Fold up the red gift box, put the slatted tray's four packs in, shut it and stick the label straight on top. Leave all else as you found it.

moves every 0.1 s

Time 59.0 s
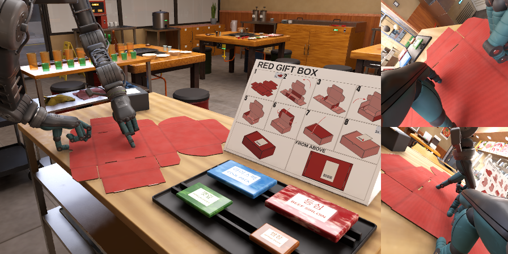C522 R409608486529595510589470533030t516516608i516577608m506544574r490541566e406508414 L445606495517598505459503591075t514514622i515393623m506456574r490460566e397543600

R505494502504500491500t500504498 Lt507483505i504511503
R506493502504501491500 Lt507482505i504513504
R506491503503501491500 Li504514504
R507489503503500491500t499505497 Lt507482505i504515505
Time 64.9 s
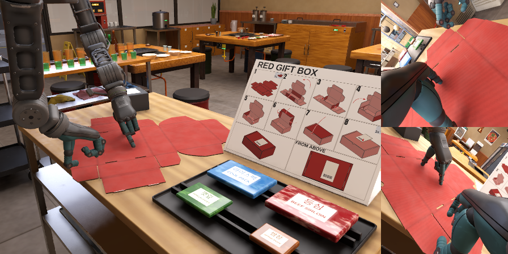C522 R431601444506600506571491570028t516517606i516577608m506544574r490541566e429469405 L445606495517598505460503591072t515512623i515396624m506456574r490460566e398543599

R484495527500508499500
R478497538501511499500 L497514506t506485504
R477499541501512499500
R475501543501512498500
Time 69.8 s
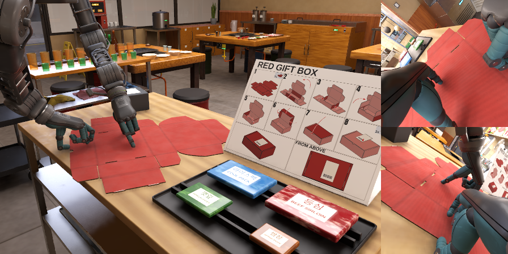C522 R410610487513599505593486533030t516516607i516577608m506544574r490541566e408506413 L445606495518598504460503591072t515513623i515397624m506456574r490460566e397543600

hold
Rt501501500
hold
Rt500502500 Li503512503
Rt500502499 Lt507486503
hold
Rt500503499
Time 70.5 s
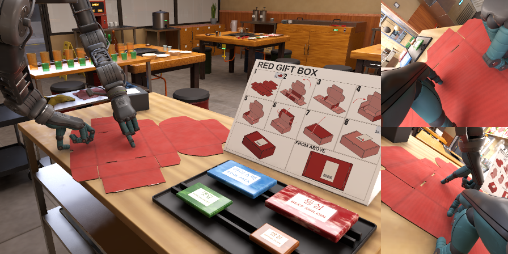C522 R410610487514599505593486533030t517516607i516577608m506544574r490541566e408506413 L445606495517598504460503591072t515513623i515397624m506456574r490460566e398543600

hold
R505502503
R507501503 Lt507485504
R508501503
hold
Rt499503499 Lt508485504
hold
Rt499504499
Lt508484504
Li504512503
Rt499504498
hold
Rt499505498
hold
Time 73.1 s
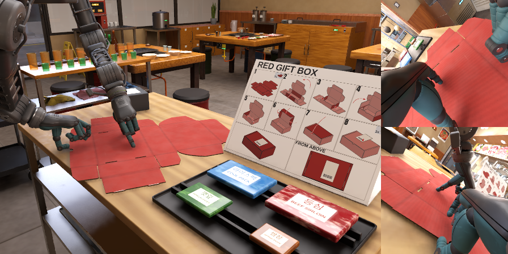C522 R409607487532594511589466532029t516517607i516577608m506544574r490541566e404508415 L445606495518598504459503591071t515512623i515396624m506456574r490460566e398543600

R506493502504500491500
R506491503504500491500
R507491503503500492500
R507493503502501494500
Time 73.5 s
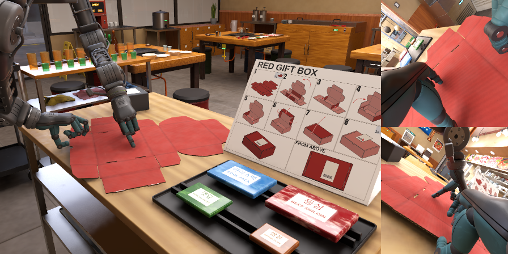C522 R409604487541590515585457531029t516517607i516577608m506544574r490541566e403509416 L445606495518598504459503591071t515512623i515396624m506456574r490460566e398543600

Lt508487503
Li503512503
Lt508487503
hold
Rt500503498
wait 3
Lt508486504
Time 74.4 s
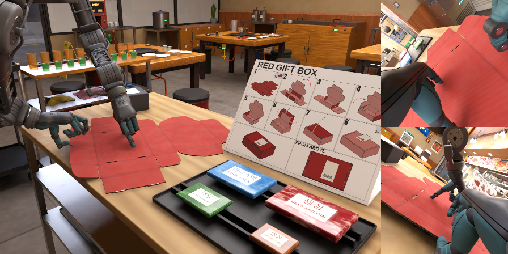C522 R410604487542590515584455530029t516517607i516577608m506544574r490541566e402509416 L445606495517598504459503591071t515513623i515397624m506456574r490460566e398543599

hold
hold
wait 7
Lt509487503
hold
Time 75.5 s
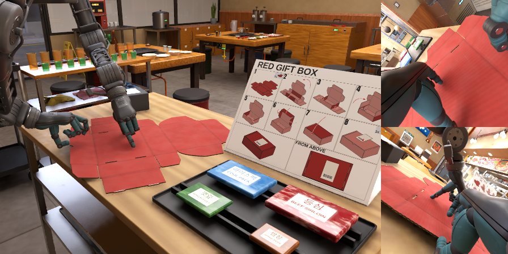C522 R410604487542590515584455530029t516517607i516577608m506544574r490541566e402509416 L445606495517598504459503591071t515513623i515397624m506456574r490460566e398543600

hold
hold
Rt499504498
hold
hold
Li504512503
hold
Lt508488503
Lt508489503
hold
Lt508489503
hold
Rt500503498 Lt508489503
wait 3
R509494504 Lt508490503
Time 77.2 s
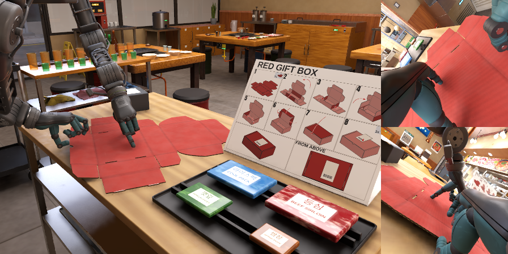C522 R410604487542590515584455530028t516517607i516577608m506544574r490541566e402509416 L445606495518598504460503591072t515513623i515397624m506456574r490460566e398543600

R511489505t499503498
R513486505
R515486506500500499500
R517488506499500503500
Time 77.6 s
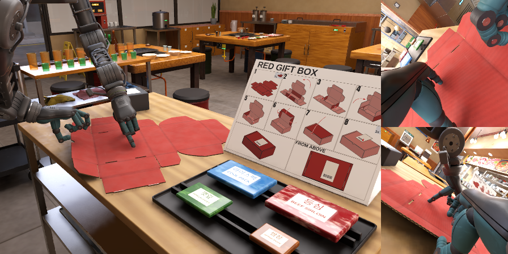C522 R411599487541590515585456530028t516517606i516577608m506544574r490541566e404506414 L445606495518598504459503591072t515513623i515397624m506456574r490460566e398543600

R517490505497500507500
R509496494497500507500
R499503480498500506500
R496510467499500505500t499499500
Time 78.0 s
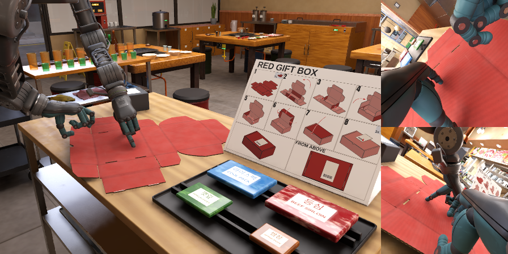C522 R414597484532594511589466532025t516520605i516577608m506544574r490541566e409501410 L446606495518598504460504591072t517513623i517397625m506456574r490460566e397543599

R500514460499500504500t500497501
R507516459498500504500 Lt506490503i502511503
R508516459498500504500t501498501
R508516459498500504500 Lt506490502
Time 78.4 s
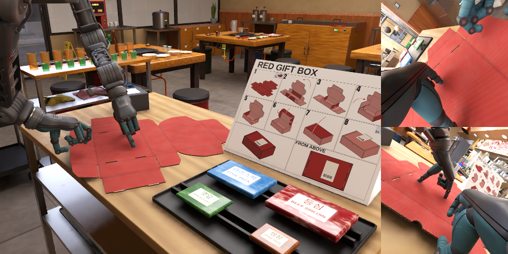C522 R416604467526596509590472532028t516518606i516577608m506544574r490541566e413494408 L446606495518598504460504591072t516513623i516397625m506456574r490460566e397543600

R507516462499500504500 Lt505490502i501511502
R506512477
R506506493
R509502504 Lt505490503
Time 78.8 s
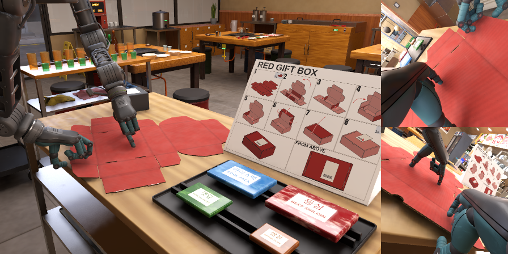C522 R419609457523597509591475533028t516517607i516577608m506544574r490541566e415492407 L445606495517598504460503591072t515513622i515397624m506456574r490460566e398543599

R514498506 Lt505491502i502512503
R518486508
R522474509 Lt505491502
R529472510498500504500
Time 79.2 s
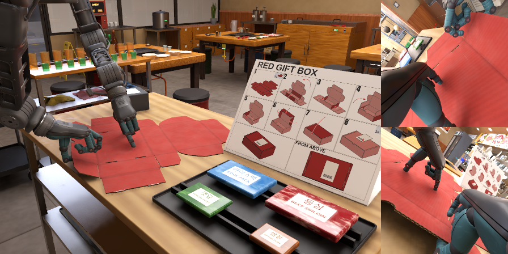C522 R426603459523597508591476533029t516516607i516577608m506544574r490541566e419487406 L445606495517598505460503591072t515513622i515396624m506456574r490460566e398543599

R535478512496501508500 Lt505492502
R541489515496501509500t499502499 Lt504493502
R542500516498500508500 Li504512503
R538508515499500505500
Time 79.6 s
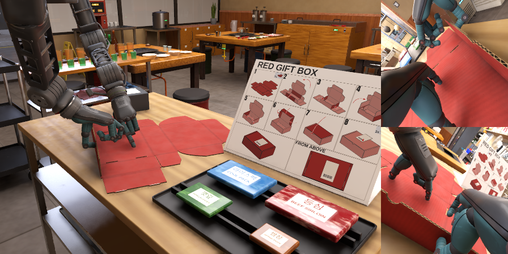C522 R440598464511599503594489533030t517516607i516577608m506544574r490541566e426478405 L445606495517598505459503591072t514513622i514397624m506456574r490460566e397543599

R531513513499500503500t499502499
R519509508t499503498
R508504504t499503498 Li505511503
Lt505493501i505511503
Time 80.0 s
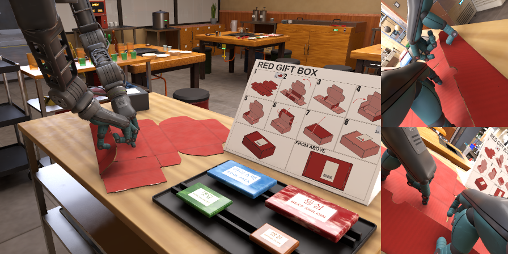C522 R447601467507600502594493533030t516516607i516577608m506544574r490541566e427481405 L445606495518598504459503591072t514514622i514398624m506456574r490460566e397543599

hold
Rt499503499
R503500501 Lt506494501
R490494497 Lt505494501
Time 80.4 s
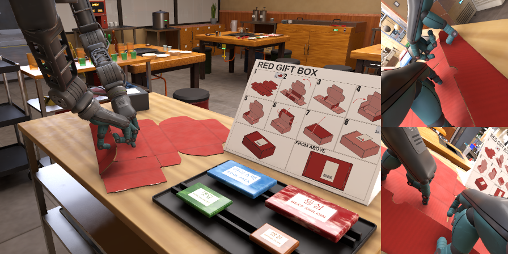C522 R447601467507600502594492533029t516516607i516577608m506544574r490541566e427481405 L445606495517598505459503591072t514513622i515397624m506456574r490460566e397543599

R474489491t500503499
R463492484501498500500t500502499 Li504512503
R463498481501495500500
R475503477500490500500
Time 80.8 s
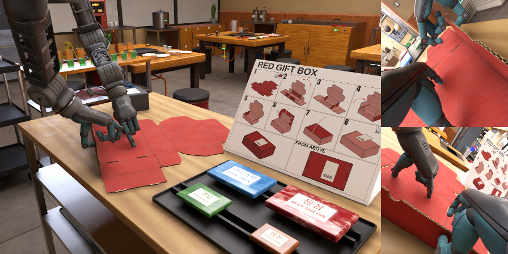C522 R435598461508600503593491536026t516520606i516577608m506544574r490541566e427476405 L446606495517598505459503591072t515513622i516397624m506456574r490460566e397543599

R487505475500485500500t500498501
R494505472500482500500
R495504473500482501500t501498501
R495504473500482501500
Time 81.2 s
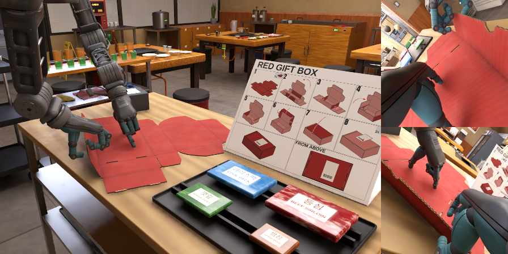C522 R432599451508600505581491557028t516518606i516577608m506544574r490541566e428471404 L446606495517598505459503591072t515514622i516397624m506456574r490460566e397543599

R495504475500483500500t500499500
R496503483500489500500
hold
Li503512503
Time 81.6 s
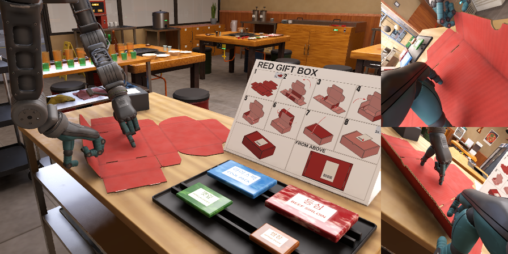C522 R431601443507600506571491570028t516517607i516577608m506544574r490541566e429469405 L446606495517598505459503591072t515514622i516397624m506456574r490460566e397543599

hold
hold
hold
hold
hold
hold
hold
hold
hold
hold
hold
hold
Li503512503
hold
hold
hold
hold
hold
hold
hold
hold
hold
hold
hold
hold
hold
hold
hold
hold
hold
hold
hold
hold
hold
Li502512503
hold
hold
Li503512503
hold
hold
hold
hold
hold
hold
hold
Li504512503
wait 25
R497501510501507498500
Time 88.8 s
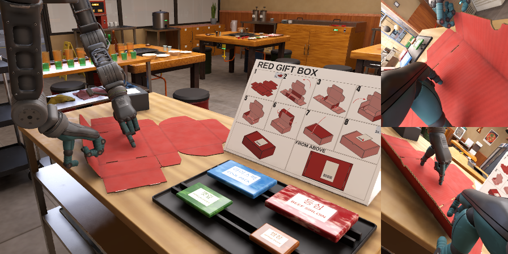C522 R431601444507600506571491570028t516517607i516577608m506544574r490541566e429469405 L446606495517598505459503591072t515514622i515397624m506456574r490460566e397543599

R496502520502514496500
R494502525503517496500
R494501524503517495500
R494501524503517495500
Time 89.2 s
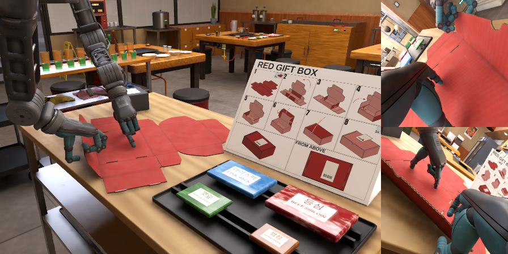C522 R430601452514599508584484552028t516517607i516577608m506544574r490541566e426476404 L446606495517598504459503591072t515514622i515397624m506456574r490460566e397543599

R496500525503517496500
R509494523501513499500
R523488521499508503500
R536491518497504506500
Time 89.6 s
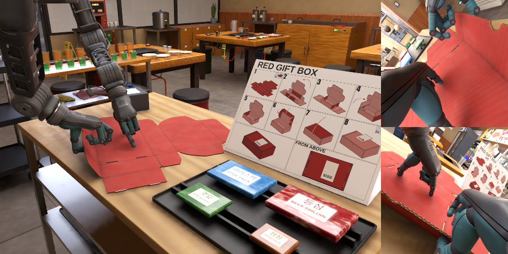C522 R434599462517598506592482534029t516517607i516577608m506544574r490541566e424480405 L446606495517598505459503591072t515514622i515397624m506456574r490460566e397543599

R541499517497501508500
R539509516498500506500
R533514514t501501500
R519511508500500501500
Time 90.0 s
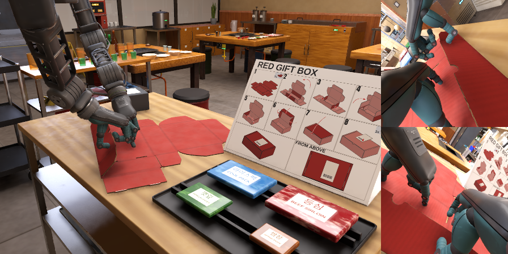C522 R448601468508600503594492534030t515515607i516577608m506544574r490541566e426481405 L446606495517598505459503591072t515514622i515397624m506456574r490460566e397543599

Rt501502499
R508504503t501503499
Rt500504499
hold
Rt500505498 Li505511503
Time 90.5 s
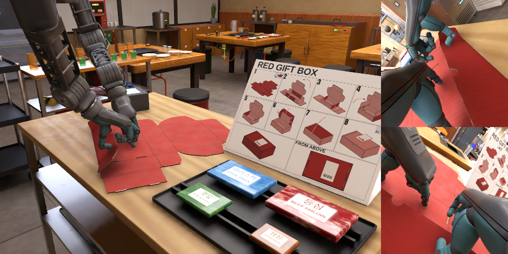C522 R448601468506600502594494534031t516514607i516577608m506544574r490541566e427481406 L445606495517598505459503591072t514514621i514397624m506456574r490460566e397543599

hold
Rt501506498
Li506511503
Rt501505498
R507503504t501505498
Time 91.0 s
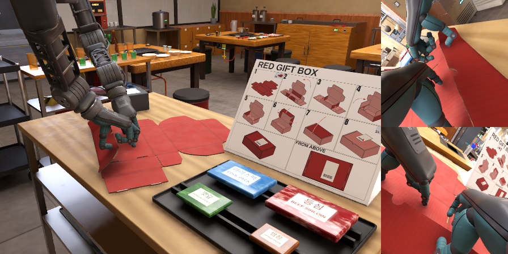C522 R448601467506600502594494534029t516516607i516577608m506544574r490541566e427481406 L446606495517598505459503591072t514514621i514397624m506456574r490460566e397543599

hold
hold
hold
Rt500505498 Li507511503
hold
hold
hold
hold
Rt501504499
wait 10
Rt502505499 Li507511503
hold
hold
hold
hold
Rt501505498
hold
hold
Rt501505498
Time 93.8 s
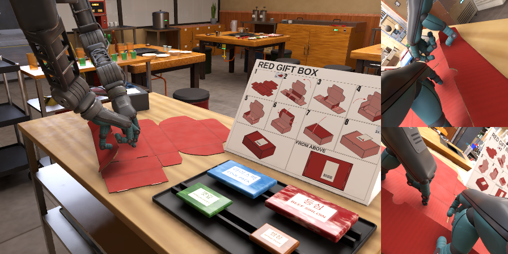C522 R448601467506600502594493534029t516517607i516577608m506544574r490541566e427481406 L446606495518598505458503591072t514514621i515397624m506456574r490460566e397543599

hold
hold
hold
hold
hold
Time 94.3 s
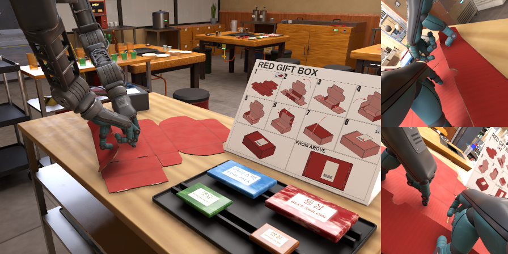C522 R448601468506600502594493534028t516518606i516577608m506544574r490541566e427481406 L446606495518598505458503591072t514514621i515397624m506456574r490460566e397543599

Rt501504499
hold
hold
Rt501503499
R506502503
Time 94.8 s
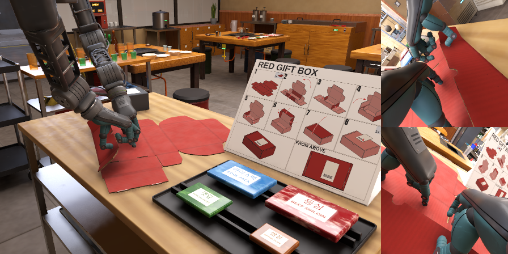C522 R449601468506600502594493534028t517518606i516577608m506544574r490541566e427481406 L446606495518598505458503591072t515514621i515397624m506456574r490460566e397543599

R494496499
R479489494t500503499
R465490487501498499500
R459496482501497500500
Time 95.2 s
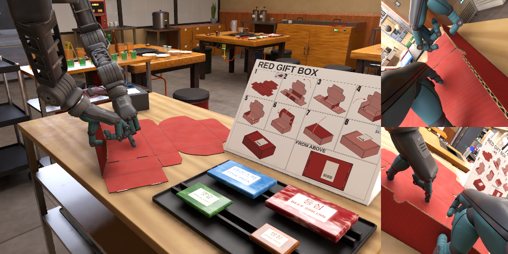C522 R440598464508600503593491535025t517520605i516577608m506544574r490541566e427477405 L446606495517598505458503591072t516514622i517397625m506456574r490460566e397543599

R470502477500492500500t500499501
R484504474500486500500t499497501 Li504512503
R493505472500482500500
R494505472500481501500
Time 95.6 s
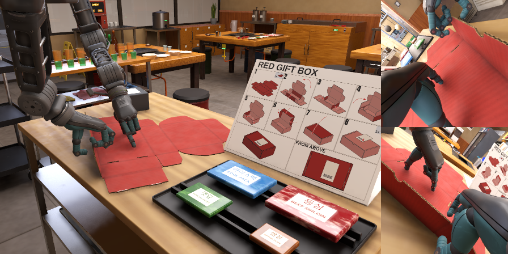C522 R434599453508600505584491554028t516518606i516577608m506544574r490541566e428472404 L446606495517598505459503591072t516513622i517397625m506456574r490460566e397543599

R495505472500481501500t500499500
R495505473500482501500 Li504512503
R496503481500488501500 Li503512503
R497502492500495500500
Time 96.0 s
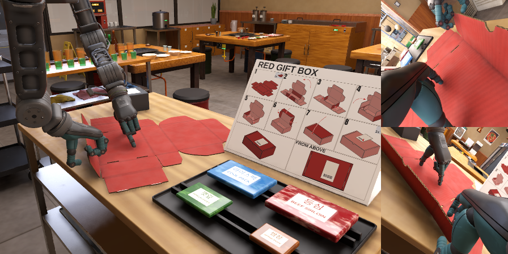C522 R433600444506600506571491570028t516517606i516577608m506544574r490541566e430469405 L446606495517598504459503591072t516513622i516397625m506456574r490460566e397543599

R498501499500499500500
hold
Li503511503
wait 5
Li503511503
hold
hold
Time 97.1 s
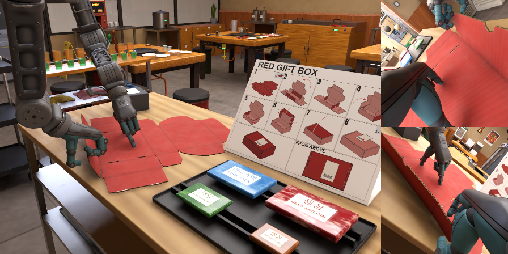C522 R432601444506600506570491570028t516517606i516577608m506544574r490541566e430469405 L446606495517598505459503591072t515513622i515397625m506456574r490460566e397543599

hold
hold
hold
hold
hold
hold
hold
hold
hold
Li503510502
hold
hold
hold
Li504512503
hold
hold
hold
hold
hold
hold
hold
hold
hold
Rm501499501
hold
hold
hold
hold
Rm500500499
hold
Rm499501499
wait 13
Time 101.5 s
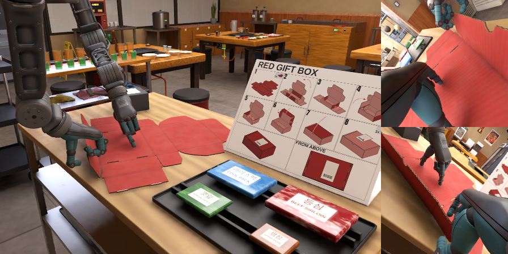C522 R432601444506600506570491570028t516517606i516577608m506544574r490541566e430469405 L446606495517598505459503591072t515513622i515397624m506456574r490460566e397543599

hold
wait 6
R511500504 L496514506
R524500509499499501500 L496513506
R532498516496495503500 L496512506
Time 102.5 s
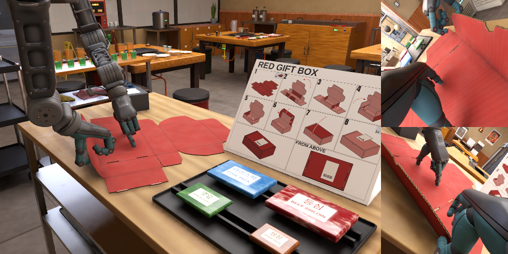C522 R439601447505600505570493571028t516517607i516577608m506544574r490541566e430468405 L446606495517598505459503591072t515513622i515397624m506456574r490460566e397543599

R530496522493491506500
R524496527492488507500
R516497529492487507500
R507498525493489505500
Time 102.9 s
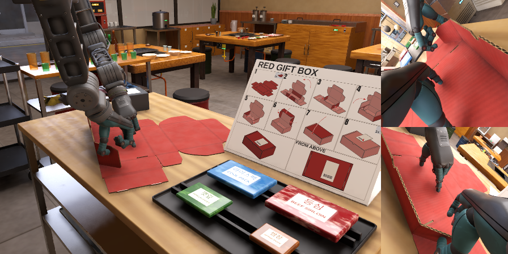C522 R448599457496600493556508582029t516517607i516577608m506544574r490541566e432466405 L446606495517598505459503591072t515513622i516397624m506456574r490460566e397543599

R500498520496491503500
R497500516497492502500
R497500515497493502500
R496501516497492502500
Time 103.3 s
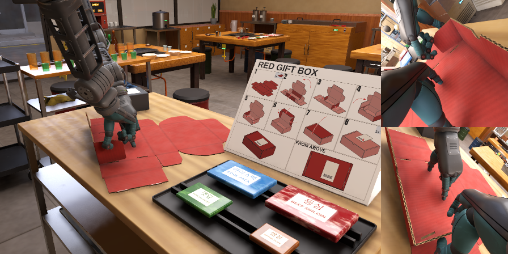C522 R448599463494599487546514587029t516517607i516577608m506544574r490541566e432468405 L446606495517598505459503591072t515513622i516397624m506456574r490460566e397543599

R494501515497491502500
R492502516497490501500
R489502516497489501500t501501500
R485504518497486502500
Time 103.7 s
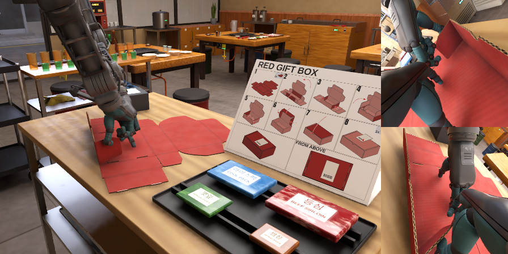C522 R444599469495598482532519593029t516517607i516577608m506544574r490541566e431472405 L446606495517598505459503591071t516513622i516397624m506456574r490460566e397543599

R481506519498483501500m500499501
R475508521499481501500 Li503512503
R474511521499481501500t501500499i499505500
R476512511500482500500
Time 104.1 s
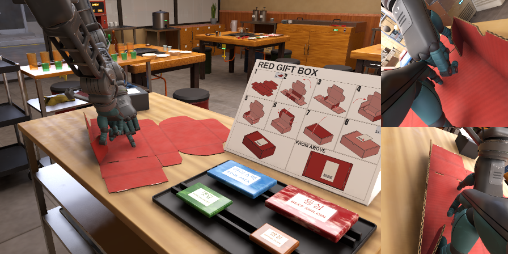C522 R437602476498598480510520597028t516517607i516577608m506543575r490541566e428480406 L446606495517598505459503591071t516513622i516398625m506456574r490460566e398543599

R477513507503482500500
R478514506505482501500
R482512503505486501500 Li502511503
R489507501503493500500t501499500
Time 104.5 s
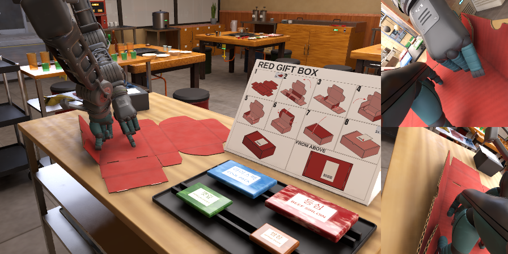C522 R429607479502599486485514598027t514518606i516577608m506543575r490541566e428485407 L446606495517598504459503591071t516513622i516398625m506456574r490460566e397543600

R494502499501497500500
R499495497503498501500
R502490494505497502500t503498500
R506487492505497501500
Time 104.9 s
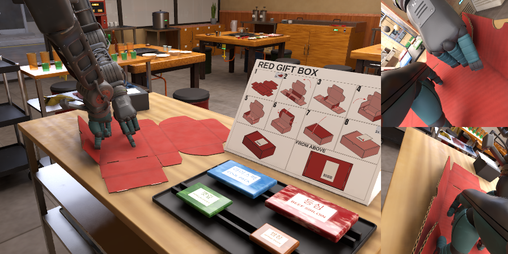C522 R429604477501600491480509598028t517517607i516577608m506543575r490541566e430482407 L446606495517598505459503591070t515512622i515398625m506456574r490460566e398543599

R507486493505497501500
R506486494506497501500
R506485491506496501500
R505484486505495502500
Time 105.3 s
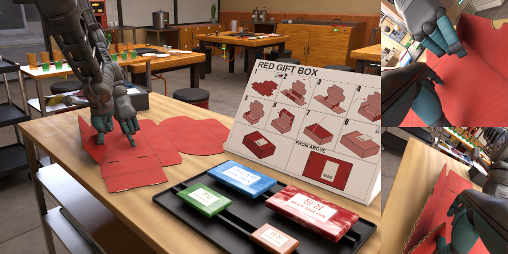C522 R432598474500600499475501597029t517517607i516577608m506543575r490541566e431475406 L446606495517598505459503591070t515512622i515398625m506456574r490460566e398543599

R506483484505495502500
R506483483506495502500t499500500
R505478477505494501500
R504474471504494501500
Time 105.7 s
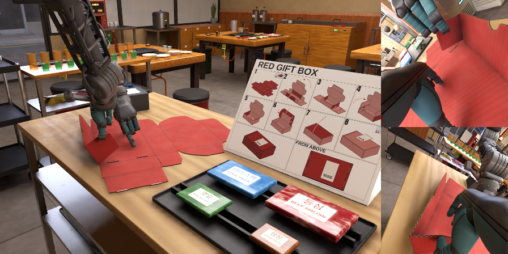C522 R435589465498600506467493594029t516517607i516577608m506543575r490541566e432464405 L446606495517598505459503591070t515512622i515398625m506456574r490460566e398543599

R519481476
R539492485
R550499492501500501500
R551502494
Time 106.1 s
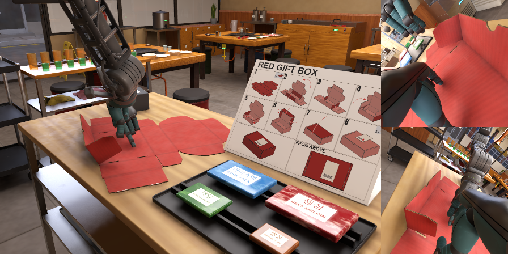C522 R451585459497600509466491593029t516517607i516577608m506543575r490541566e432461405 L446606495517598505459503591070t515512622i515398625m506456574r490460566e398543600

R550507496
R549512498501500500500
R545518500502500500500 Li503510502
R542523502502500501500
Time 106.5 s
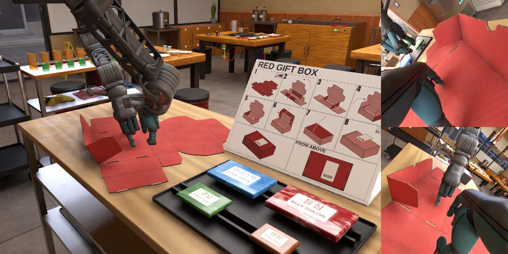C522 R472591458496599511465488593029t516517607i516577608m506543575r490541566e434475407 L446606495517598505459503591070t515512622i515398625m506456574r490460566e397543600

R542525504502500501500
R540524504502500500500
R525516503501500500500 Li503511503
hold
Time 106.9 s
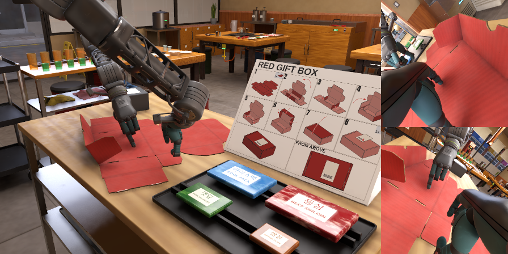C522 R485599460495599514465485593029t516517607i516577608m506543575r490541566e439493413 L446606495517598505459503591070t515512622i515398625m506456574r490460566e397543599

hold
R499500500
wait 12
Li502511502
hold
hold
Li502511503
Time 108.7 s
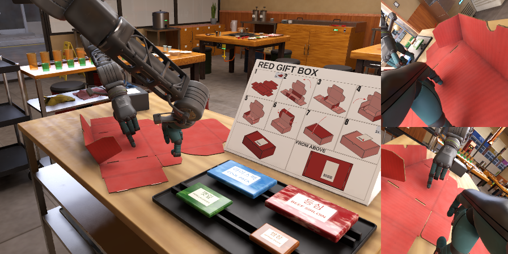C522 R485599460495599513465486593029t516517607i516577608m506543575r490541566e439493413 L446606495517598505459503591071t515512622i515398624m506456574r490460566e398543599

R498506501
R497519502500499500500
R496529503
R497528503
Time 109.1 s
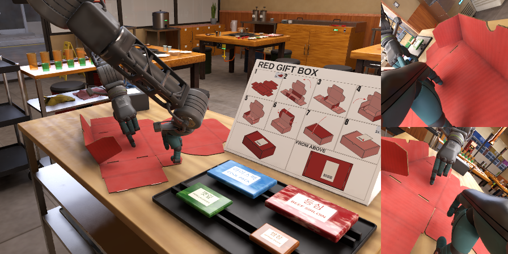C522 R485604460495599513465486593029t516517607i516577608m506543575r490541566e439498416 L446606495517598505460503591070t515512622i515398625m506456574r490460566e398543600

R497521503
R496511507501500500500e503506505
R494506510
R494506510502499501500t499500500 Li503510502
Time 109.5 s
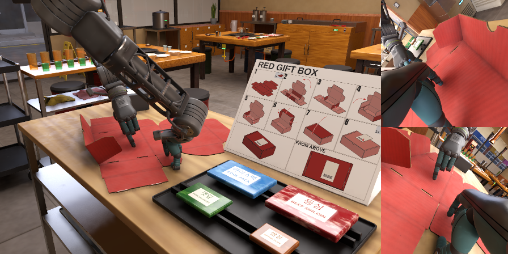C522 R485610462496599513465486593029t517517607i516577608m506543575r490541566e440501418 L446605495517598504460503591070t515512622i515399625m506456574r490460566e397543600

hold
L496513507
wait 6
Rt499501500
hold
hold
Rt498501500 Li504509502
hold
hold
Rt498500500
hold
hold
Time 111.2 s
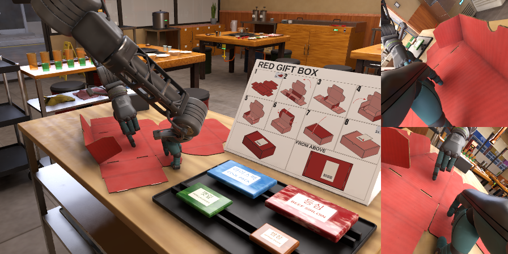C522 R485610462496599513465486592028t516517607i516577608m506543575r490541566e440501418 L446605495517598504459503591070t515513622i516399625m506456574r490460566e397543600

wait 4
R495504507
R494502508
R494502508
Rt499503499
R495502507 Li503509502
